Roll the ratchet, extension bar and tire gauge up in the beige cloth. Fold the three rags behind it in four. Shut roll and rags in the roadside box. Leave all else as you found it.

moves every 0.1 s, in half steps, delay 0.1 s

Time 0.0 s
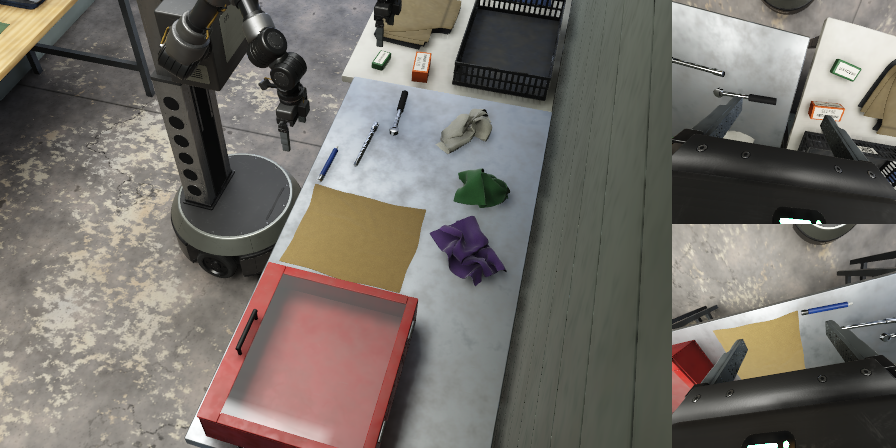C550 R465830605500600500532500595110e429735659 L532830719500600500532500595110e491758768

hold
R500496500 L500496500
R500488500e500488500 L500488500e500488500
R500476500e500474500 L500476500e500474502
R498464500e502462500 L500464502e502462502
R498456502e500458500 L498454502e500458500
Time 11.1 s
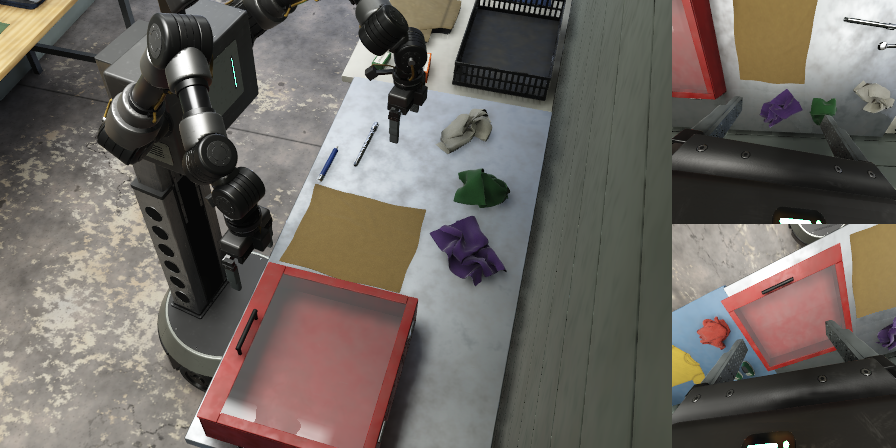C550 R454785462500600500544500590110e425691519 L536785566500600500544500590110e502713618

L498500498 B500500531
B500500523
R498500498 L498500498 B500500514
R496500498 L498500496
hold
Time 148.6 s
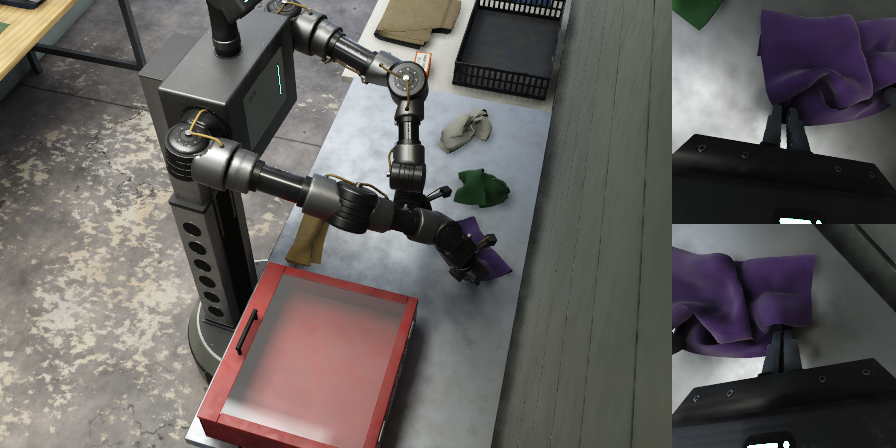C550 R583884523532591528566500425002e503792506 L563884557542590507515500401009e540784600

L500506498
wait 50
R500498500 L500498500
R500490500 L500490500
R500478500 L502478500
R498468500500502500500 L500470500
R494464497500512502500 L498466502500504504500
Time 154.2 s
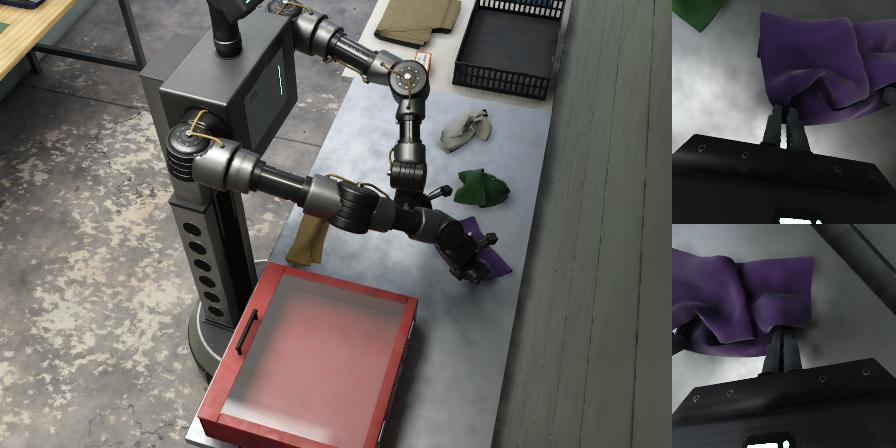C550 R584882523531591528566500425002e503790504 L563882557542591507515500401009e541783600

R488466495497520506500 L496466502499508508500
R481460488495526508500 L498458504499512510500
R471452487495530510500 L497454506499514510500
R459444484495532510500 L497444506499514510500e516448525
R453440484495530510500e486452453 L493440507501512510500
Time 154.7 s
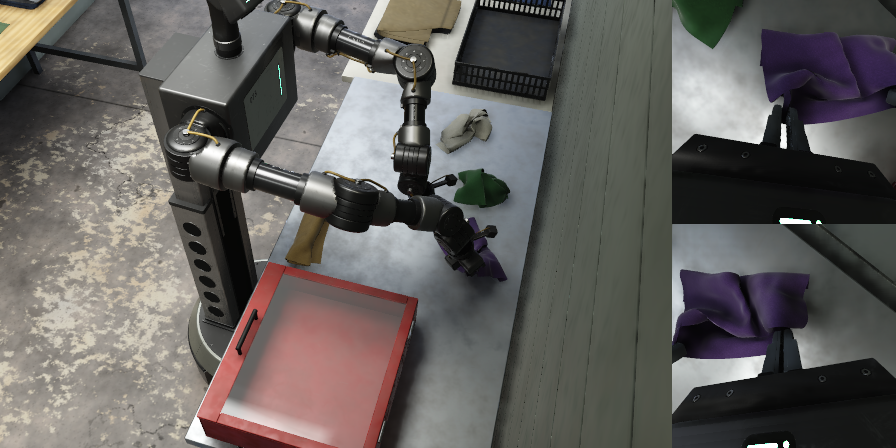C550 R580872521531593519550501414002e502778495 L563872558537593503507500400009e544774606

R453438484495528510500e488452459 L491438507501512510500
R455438488497528512500e488448475 L493438507499512510500
R456436494497528512500 L495438510499512510500
R456436498495530512500 L497436512501512512500
R457434504497530512500 L493436511501514512500
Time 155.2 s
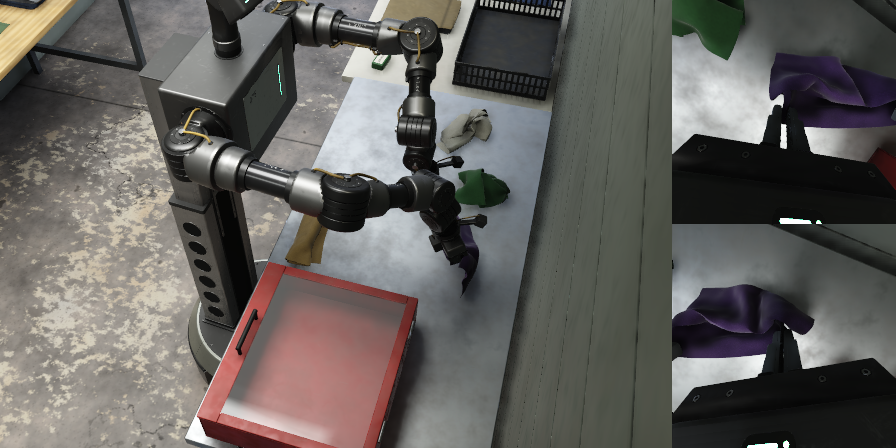C550 R568855517527596508526501403002e498764486 L561855559528596499496500400009e548760613

R457434506501530514500 L491434509501514514500
R457434508501530516500 L491434509503514514500e494438520
R457436510500528518500 L493434509505514514500e489432513
R459434510501528516500 L493434511505514514500e489442515
R459432512501528516500e491438515 L493432511503514514500
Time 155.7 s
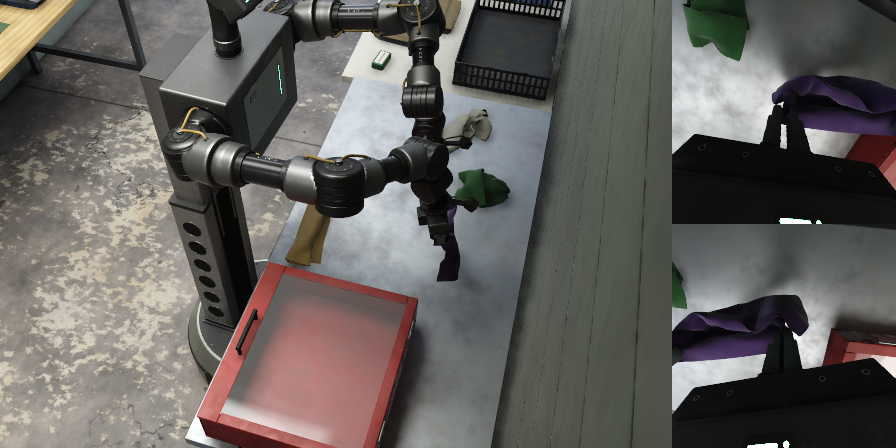C550 R557838519517599501500501400002e496752485 L559838562516599498483501401009e547746619

R457434512501526516500e486422521 L491432511503512514500
R459432512501526514500e484426521 L491432511503512512500e485448513
R461436513503524514500e482436519 L491438511503512512500e479444510
R463442511503522512500e484446517 L491444509503510510500e481452508
R471456508501516510500e489462513 L493456507501508508500e487468507
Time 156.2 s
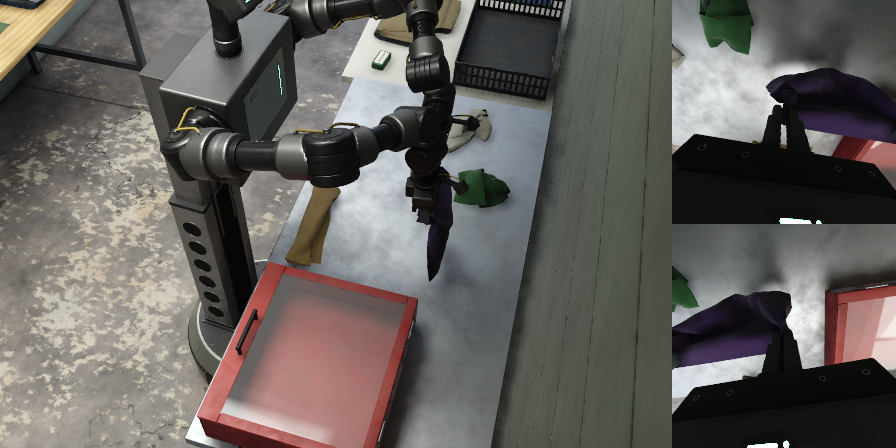C550 R546820522505600500476501403002e493735489 L557820565504600499471500404009e544732624

R481470506499510508500e491472511 L497470506501506506500
R492486503500506504500e495482510 L502486504
hold
hold
hold
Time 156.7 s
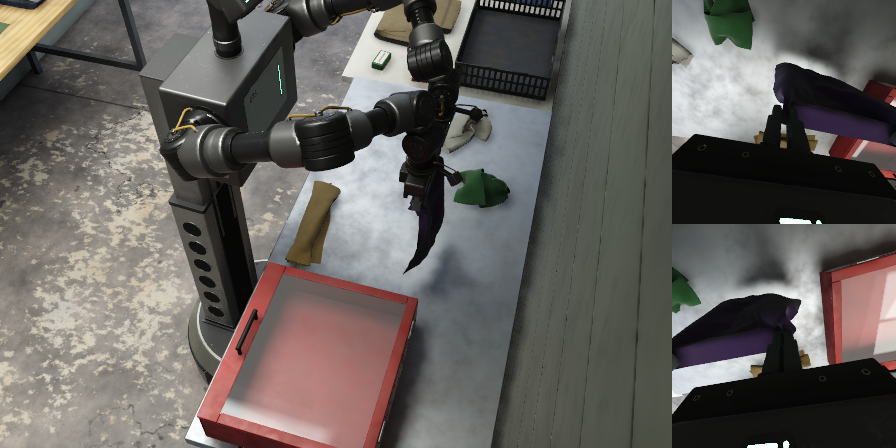C550 R542814523500600500467500406002e490728491 L557813566500600500467500405009e542727625

hold
hold
hold
L500500502
hold
